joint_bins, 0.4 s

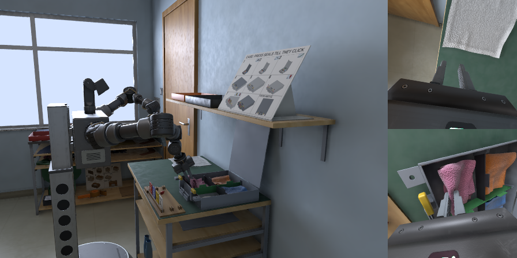R joints 113 52 -123 123 -62 -19 -111, 524 -351 846, 42 -2 -91, 91 -4 42, 9. L joints 122 31 -125 108 -58 8 -18, 567 238 912, 24 -5 -97, -6 -100 3, 30. Torso joints 615. Base. Camera -53 -1699 1381, 40 90 -17, 91 -40 1

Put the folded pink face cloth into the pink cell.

129 119 123 110 127 158 122 20 128 128 128 128 128 128 128 68 128 128 128 128
